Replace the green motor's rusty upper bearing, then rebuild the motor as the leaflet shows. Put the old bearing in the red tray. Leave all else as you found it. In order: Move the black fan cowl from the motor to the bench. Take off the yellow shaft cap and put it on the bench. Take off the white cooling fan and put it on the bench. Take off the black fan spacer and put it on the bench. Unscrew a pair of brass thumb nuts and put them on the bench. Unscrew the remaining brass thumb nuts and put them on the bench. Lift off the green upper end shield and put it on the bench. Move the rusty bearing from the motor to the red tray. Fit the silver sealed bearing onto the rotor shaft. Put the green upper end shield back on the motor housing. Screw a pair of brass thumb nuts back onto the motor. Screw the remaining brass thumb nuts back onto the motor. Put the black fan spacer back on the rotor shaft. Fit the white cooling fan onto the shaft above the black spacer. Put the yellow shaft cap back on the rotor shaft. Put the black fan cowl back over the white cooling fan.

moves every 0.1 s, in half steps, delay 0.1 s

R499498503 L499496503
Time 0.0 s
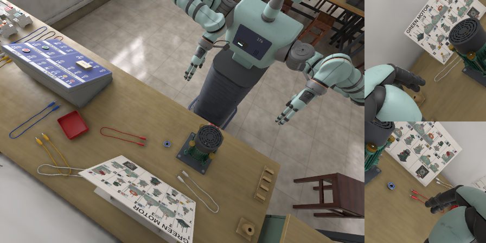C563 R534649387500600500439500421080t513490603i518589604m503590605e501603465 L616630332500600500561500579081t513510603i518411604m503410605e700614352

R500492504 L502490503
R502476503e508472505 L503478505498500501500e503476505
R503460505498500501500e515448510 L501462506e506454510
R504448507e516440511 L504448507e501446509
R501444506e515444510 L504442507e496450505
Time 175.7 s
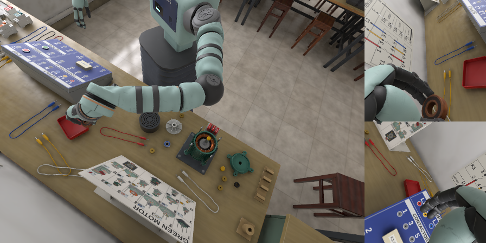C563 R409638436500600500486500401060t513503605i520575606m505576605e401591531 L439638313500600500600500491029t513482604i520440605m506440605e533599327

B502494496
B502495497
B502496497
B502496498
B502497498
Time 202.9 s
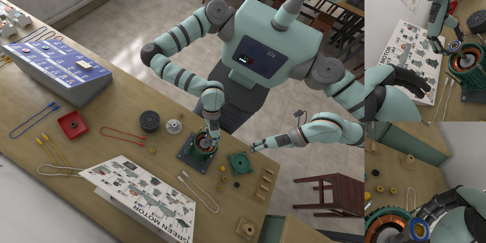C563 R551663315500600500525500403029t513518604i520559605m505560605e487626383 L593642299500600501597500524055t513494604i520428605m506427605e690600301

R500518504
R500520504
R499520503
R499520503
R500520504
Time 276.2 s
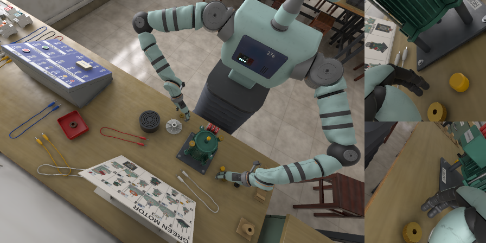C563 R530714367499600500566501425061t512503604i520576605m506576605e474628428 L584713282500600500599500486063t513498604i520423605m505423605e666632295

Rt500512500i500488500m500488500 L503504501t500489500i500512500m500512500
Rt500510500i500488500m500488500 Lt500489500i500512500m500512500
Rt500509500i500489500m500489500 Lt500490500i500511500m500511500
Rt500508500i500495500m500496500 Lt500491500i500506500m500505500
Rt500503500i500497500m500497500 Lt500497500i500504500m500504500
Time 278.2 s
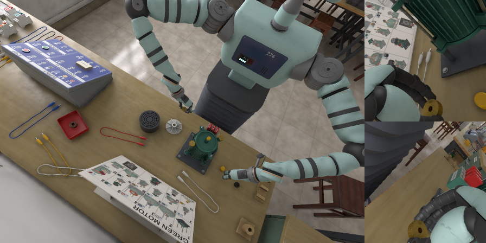C563 R530692364499600500588501453018t512522604i520554605m506553605e472599414 L583696282500600500600500507019t513477604i520446606m505446605e671619293

R516434476502464499500 L481422514502472499500
R517436471500464500500 L474422516502472499500
R520440464501464497500 L469428519500474500500
R524446458502464499500 L462434526500474500500
R527456451500466500500e519492435 L452444529500474500500
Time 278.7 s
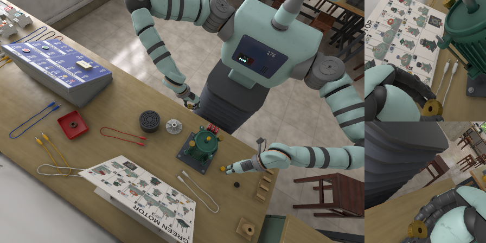C563 R535674357500600500599500486018t512522604i520554605m506553605e474594408 L577675286500600499595500532019t513477604i520446606m505446605e670610291

R528462446500466500500e525494429 L447456532500474500500e440488485
R529472443500466500500e531502423 L446470535500476500500e432490488
R530480442500466500500e535508423 L450482533501480502500
R531488444500468500500e539514425 L457492529501484502500
R529494447498472501500e538522435 L463494524500486500500
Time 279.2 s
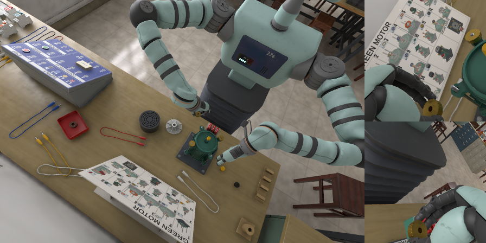C563 R542665341500600501598500520018t512522604i520554605m506553605e482593388 L563665294500600500585500553019t513477604i520446606m505446605e654608288

R525496459498478501500e529532452 L474496518500488500500
R517498474497484499500e519532470 L482498516500492500500
R508498486497492499500e510522485 L490498511
hold
L501496502498500501500
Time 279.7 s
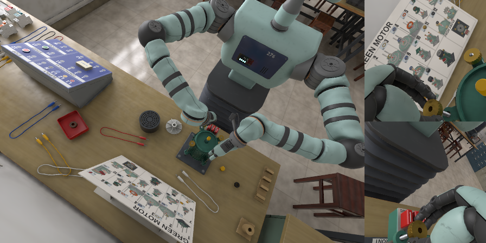C563 R547665331500600500592500538018t512522604i520554605m506553605e488599377 L556665298501600500580499561019t513477604i520446606m505446605e644608288

L501496502
Lt499493499
R501498502 L501500502
R501506502t502508498i499496499 L500506500
R502514503 L500514500
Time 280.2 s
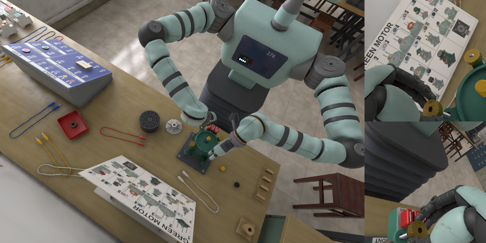C563 R547665331500600500593500538018t512522604i520554605m506553605e488599377 L556665298500600500580500561019t512478604i520447606m505446605e644609288

R502512503 L500512500
R501508502 L501508502t501492498
R501506502 L500508504
R501508502 L500508504
R501508502 L502510503
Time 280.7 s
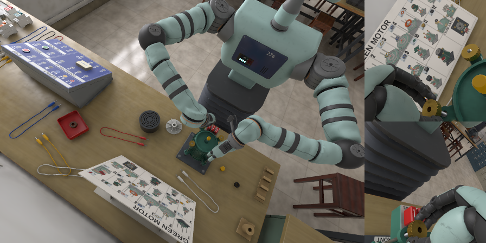C563 R548668331500600500593500538018t513523604i520554605m506553605e489602376 L555668298500600499579500561019t511477604i520447605m505446605e644611288

R499506503 L501508502
R499504503 L501506502
R501504502 L501504502
Rt499508498
L502498499
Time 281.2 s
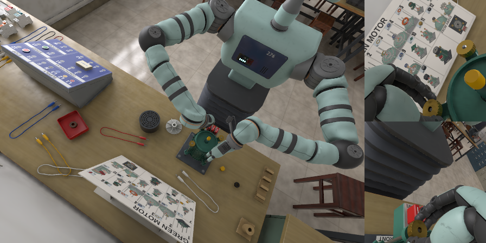C563 R547671331500600500593500538018t513523604i520554605m506553605e489604376 L555671298500600500580500561019t512478604i520447605m505446605e644613288

hold
hold
R501498502500498500500t500511497i500494498m499496498 L503498501500498500500t501487496i499507498m500505498
R499498503500504500500t501513497i499493498m499495498 L503498501500506500500t502482494i499509497m500508497
R499498503501544502500 L503498501502544499500t502482494i499510497
R501498502501586502500t501513496m500494498e469470545 L504498502502586499500t502481494m499509497
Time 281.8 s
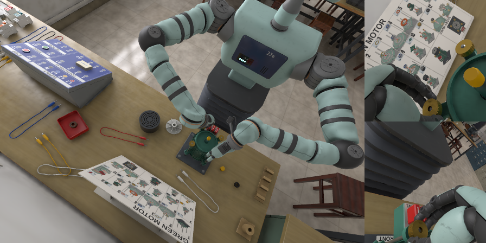C563 R547671331500600500595500532017t512523604i520554605m505553605e488604377 L556671298501600500584500555017t513477604i520447605m505447605e644613288

R501498502498602501500t502515496i499492498m500493498 L502498503500602500500i498511497
R499498503498600501500t502518494i499490497m500492497 L503498501500600500500t500483495
R501496502499578498500 L501496502501576502500
R501496502498552497500 L500496500502552503500
R501498502497540499500e530430484 L502498499501540502500t500485495i498510496m501508497
